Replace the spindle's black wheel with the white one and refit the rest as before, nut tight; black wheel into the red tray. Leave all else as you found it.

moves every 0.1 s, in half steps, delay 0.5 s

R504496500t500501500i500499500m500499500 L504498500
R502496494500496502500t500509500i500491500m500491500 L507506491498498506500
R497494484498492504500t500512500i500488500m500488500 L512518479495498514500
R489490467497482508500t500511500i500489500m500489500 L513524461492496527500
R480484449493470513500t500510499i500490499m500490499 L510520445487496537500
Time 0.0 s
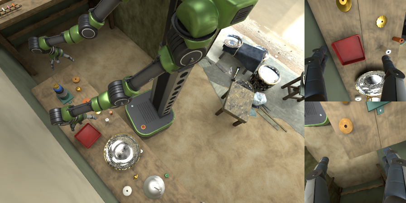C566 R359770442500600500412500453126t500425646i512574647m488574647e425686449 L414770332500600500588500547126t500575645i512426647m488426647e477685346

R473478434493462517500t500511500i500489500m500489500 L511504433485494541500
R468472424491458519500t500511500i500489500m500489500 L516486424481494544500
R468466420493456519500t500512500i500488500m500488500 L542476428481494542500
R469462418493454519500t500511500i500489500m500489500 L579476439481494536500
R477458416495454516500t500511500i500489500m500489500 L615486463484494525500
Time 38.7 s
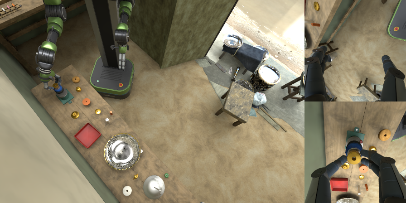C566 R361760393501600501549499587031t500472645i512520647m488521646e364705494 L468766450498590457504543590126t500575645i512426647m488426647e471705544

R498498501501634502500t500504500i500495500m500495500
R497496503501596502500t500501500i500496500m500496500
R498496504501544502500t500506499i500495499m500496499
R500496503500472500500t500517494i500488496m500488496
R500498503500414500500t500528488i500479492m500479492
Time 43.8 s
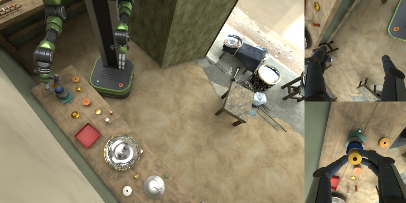C566 R361760393500600501526499597027t500475645i512519646m488520646e362706496 L467766450498590457504543590126t500575645i512426647m488426647e471705544

R499496498498632501500
R499496498500632503500t500501500i500504500m500503500
R500498500501632502500t500503501i500497500m500496500
R500498500501632502500m500496500
R498496501501608502500t500503501
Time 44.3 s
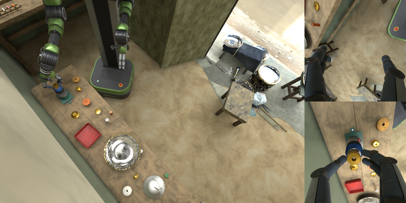C566 R361760393501600501581499559035t500471645i512523646m488524646e365703491 L468766450498590457504543590126t500575645i512426647m488426647e472705544

R497496503t500499500i500501500m500501500
R498496504500506500500t500507498i500496499m500496499
R498498504500446500500t500519494i500487496m500486496
R501498504500402500500t500529488i500478492m500478492
R500498503500378500500t500528487i500478491m500477491
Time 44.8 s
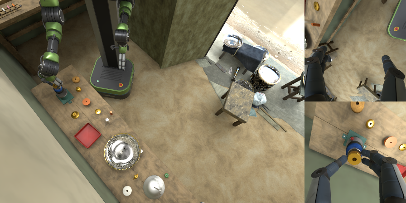C566 R361760393500600500596499470032t500473645i512522646m488522646e368694475 L468766450498590457504543590126t500575645i512426647m488426647e471705544

R500498503500370500500i500479492
R500498503498368501500t500525489i500481493m500479492
R500498503498366501500t500523490i500482493m500480492
R500498503497366500500t500523491m500481493
R501496504497366500500t500522492i500483494
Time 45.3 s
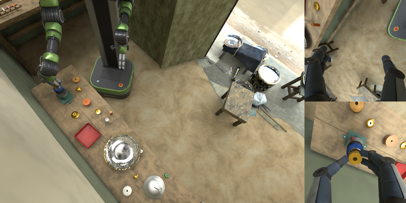C566 R361760393500600500597500476024t500477644i512519645m488519646e367694474 L468766450498590457504543590126t500575645i512426647m488426647e471705544

R503496503497368500500m500482493
R501494502497390500500i500484494
R501490502497430500500t500521492i500485495m500484494
R501488502497466500500t500520492i500486495
Rt500519493m500485495
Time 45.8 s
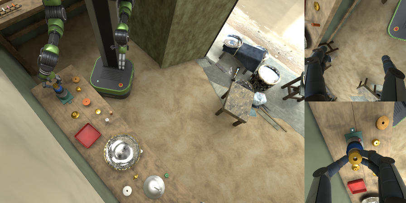C566 R361760393500600501572499569024t500478644i512518646m488519646e365703489 L468766450498590457504543590126t500575645i512426647m488426647e471705544

Ri500487495
Rt500518494m500485495
hold
Rt500517494m500486495
R501494502i500488496
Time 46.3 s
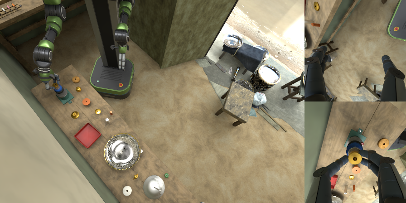C566 R361759393500600500522500598024t500477644i512518646m488519646e362706497 L468766450498590457504543590126t500575645i512426647m488426647e471705544

R501484502t500516495m500487495
R498472504t500515495i500489496
R487458506500504500500
R468452512500506500500
R438464520500514500500
R410488528500518500500
R403524532500524500500
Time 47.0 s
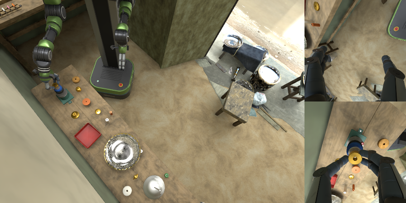C566 R361758393500600500521500598025t500477644i512518646m488519646e362706497 L468766450498590457504543590126t500575645i512426647m488426647e471705544

R409556529500526500500
R426588525500526500500
R440608520500526500500t500514496m500488496
R449620518500526500500
R453624517500526500500
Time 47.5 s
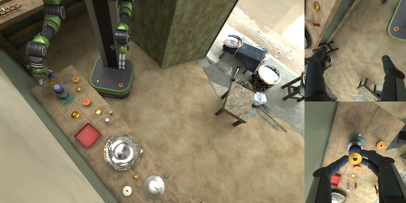C566 R355751395500600500526500597025t500477644i512518646m488519646e360706498 L468766450498590457504543590126t500575645i512426647m488426647e471705544

R458622516498524501500i500490497
R464618513498520501500
R475608511498514501500
R485596507
R495578504
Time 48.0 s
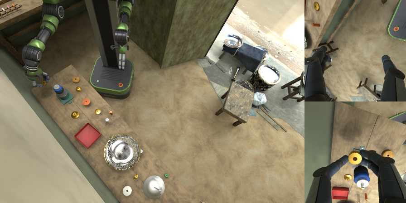C566 R337768400501600500544499590025t500477644i512518646m488519646e357707501 L468766450498590457504543590126t500575645i512426647m488426647e471706544

R500560503
R501540502
R501524502t500511497i500492497m500491497
Rt500504499i500497499m500497499
Rt500499500i500501500m500501500
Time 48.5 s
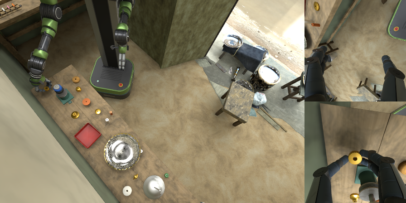C566 R330792402501600500556499583025t500477645i512519646m488519646e355705496 L467766450498590457504543590126t500575645i512426647m488426647e471705544

Rt500498500i500502500m500502500
Rt500497500i500503500m500503500
Rt500496500i500504500m500504500
Rt500494500i500508500m500508500
R500498503t500497500
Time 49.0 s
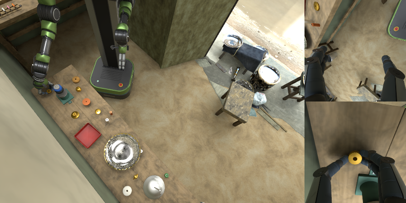C566 R330801402500600500556500583026t500476645i512519646m488519646e354703491 L468766450498590457504543590126t500575645i512426647m488426647e471705544

hold
Rm500502500
hold
hold
R501488502
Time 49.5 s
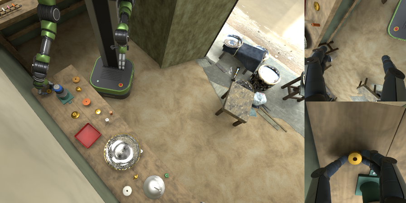C566 R330801402500600500556500583036t500471645i512524646m488524647e354703491 L468766450498590457504543590126t500575645i512426647m488426647e471705544

R501474502
R501450502
R501430502
R508412501500496500500
R517398498500492500500t500499500i500502500m500502500
R530386492500486500500
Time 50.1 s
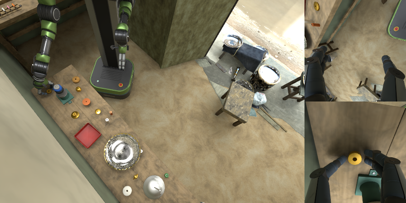C566 R330801402500600500556500583042t500470645i512529646m488529647e354703491 L468766450498590457504543590126t500575645i512426647m488426647e471705544

R540378489500482500500
R548374488500478500500
R552374487500478500500
R559384486502476499500
R566398482503476500500
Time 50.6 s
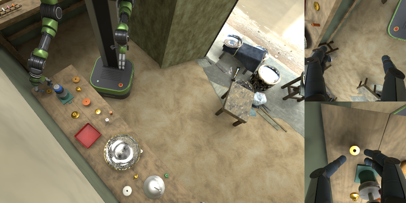C566 R331787402500600500555500584042t500470645i512529646m488529647e356706498 L468766450498590457504543590126t500575645i512426647m488426647e471705544

R585424476502476499500
R598452473500478500500
R594490474500482500500
R575520480500486500500
R546548489
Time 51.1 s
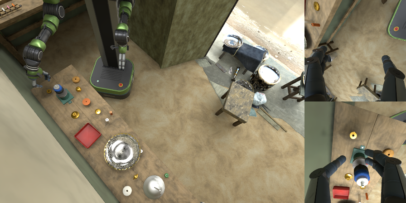C566 R340763399500600499542501591045t500469645i512530646m488531647e358707501 L468766450498590457504543590126t500575645i512426647m488426647e471706544

R523560496
R506554500
R501540502
hold
hold
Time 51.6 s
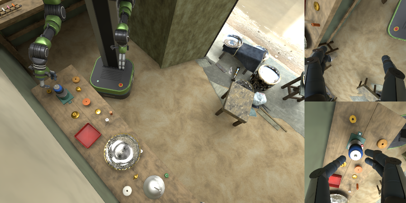C566 R358754394499600500529500596045t500469645i512530646m488531647e362706497 L468766450498590457504543590126t500575645i512426647m488426647e471706544

R500502503
R500500503t500503500i500496500m500496500
Rt500504500m500495500
Ri500496500m500495500
Rt500504500i500496500m500495500
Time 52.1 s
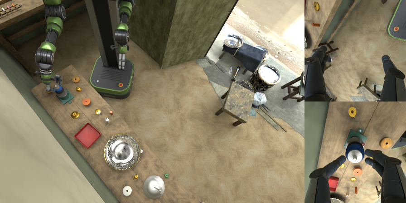C566 R361764393500600500527500596045t500469645i512530646m488531647e362706496 L468766450498590457504543590126t500575645i512426647m488426647e471705544

Rt500504500i500496500m500495500
Ri500496500m500495500
Rt500499500i500496500m500495500
Ri500496500m500501500
Rt500502500i500499500m500498500
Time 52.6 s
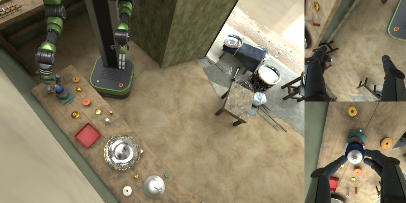C566 R361764393500600500527500596038t500472645i512527646m488527647e362706496 L468766450498590457504543590126t500575645i512426647m488426647e471705544

Rt500507499i500499500m500497499
Rt500509498i500497499m500494498
Rt500506498i500498499m500496498
Rt500506499i500496499m500494499
Rt500506499m500494499
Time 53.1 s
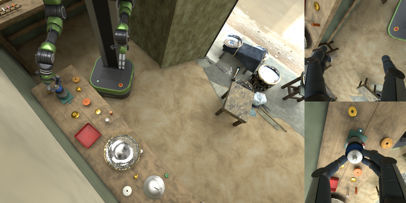C566 R361764393500600500527500596033t500472645i512522646m488523647e362706496 L468766450498590457504543590126t500575645i512426647m488426647e471705544

R500500503i500495499
hold
Rt500507498m500494498
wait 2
R500490503
R500476503m500493498
R500452503
R498432504t500508498i500495498
R490430519500502500500i500495499
R479442540500504500500t500505499i500496499m500496499
R464470568500508500500t500498502i500500502m500501502
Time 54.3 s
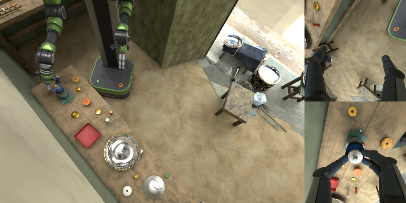C566 R361764393500600500527500596030t500475645i512523646m488522647e362706496 L468766450498590457504543590126t500575645i512426647m488426647e471705544

R459494578500510500500t500500503i500499502m500499502
R469504559t500500502i500498501
Rt500503500i500496500m500496500
Rt500505500i500495500m500495500
Rt500505500i500495500m500495500
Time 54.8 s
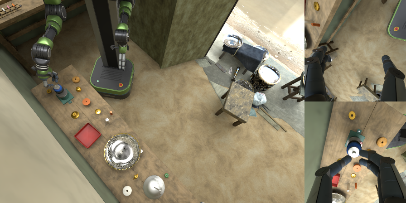C566 R360753395500600500528500596016t500483643i512517645m488515645e362706498 L468766450498590457504543590126t500575645i512426647m488426647e471705544

Rt500504500i500495500m500495500
Rt500505500i500495500m500495500
Rt500505500i500495500m500495500
Rt500502500i500498500m500498500
R503498500t500489500i500511500m500512500
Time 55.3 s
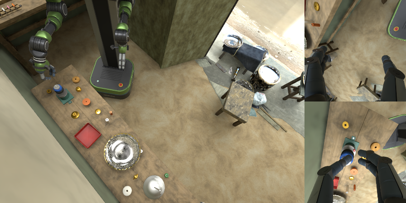C566 R354752405500600500532500595012t500485645i512514647m488513646e361709507 L467766450498590457504543590126t500575645i512426647m488426647e471706544

R505500493t500480500i500520500m500521500
R511500480500498500500t500479500i500522500m500523500
R519502467500494500500
R524504458t500493500
R527504452500492500500
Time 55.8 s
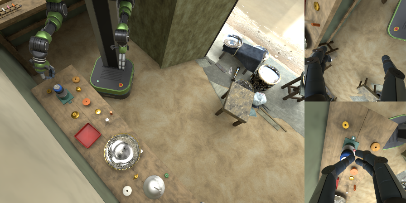C566 R354753405500600500532500595000t500491645i512507647m488506647e361709507 L468766450498590457504543590126t500575645i512426647m488426647e471705544

R526510456
R521514463500494500500
R514522477
R508528488
R505528496
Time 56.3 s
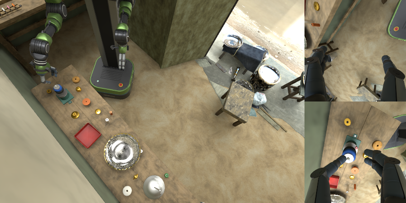C566 R357753400500600500530500595044t500469646i512530647m488530647e361708503 L468766450498590457504543590126t500575645i512426647m488426647e471706544

R500524500
R498516501
R500508503
hold
hold
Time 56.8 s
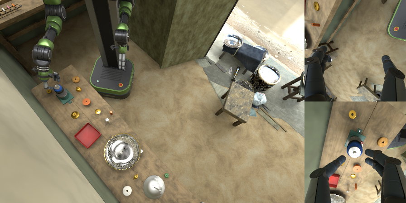C566 R361757393500600501527499596046t500468646i512531647m488531647e362706496 L468766450498590457504543590126t500575645i512426647m488426647e471705544

hold
R498502501
R498508501
R498516501
R500522503
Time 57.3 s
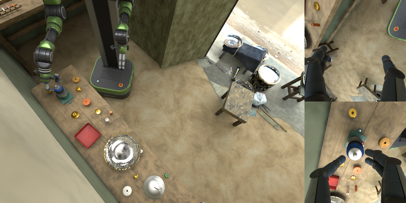C566 R361760393500600500527500596046t500468646i512531647m488531647e362706496 L468766450498590457504543590126t500575645i512426647m488426647e471705544

R500522503
R500518503
R500510503497500500500
hold
hold
Rt500504500i500496500m500496500
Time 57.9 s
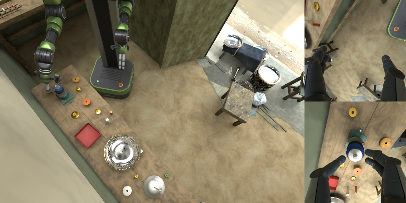C566 R361762393500600500527500596046t500468646i512531647m488531647e362706496 L468766450498590457504543590126t500575645i512426647m488426647e471705544

Rt500505500i500495500m500495500
Rt500505500i500495500m500495500
Rt500505500i500495500m500495500
Rt500505500i500495500m500495500
Rt500501500i500495500m500495500
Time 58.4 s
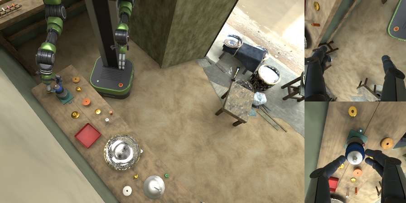C566 R361765393500600499527501596046t500468646i512531647m488531647e362706497 L468766450498590457504543590126t500575645i512426647m488426647e471705544

Ri500499500m500495500
Rt500504499i500498499m500498499
Rt500509497i500495498m500496498
hold
Rt500508498
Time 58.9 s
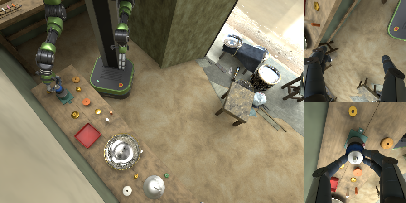C566 R361765393500600499527501596034t500474646i512525647m488525647e362706497 L468766450498590457504543590126t500575645i512426647m488426647e471705544

Ri500495499m500495499
Ri500494499
hold
Rt500508498
hold
Rm500495499
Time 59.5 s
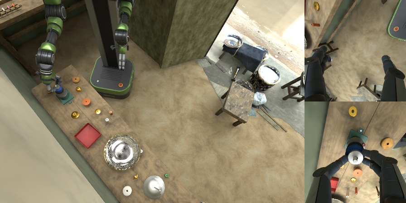C566 R361765393500600499527500596031t500475645i512524646m488523646e362706497 L468766450498590457504543590126t500575645i512426647m488426647e471705544

hold
Ri500494498m500494498
R500494503t500509497
R500486503
R500470503
R500450503t500510497i500493498m500494498
R498436504
R495432510
R484444533500504500500m500493498
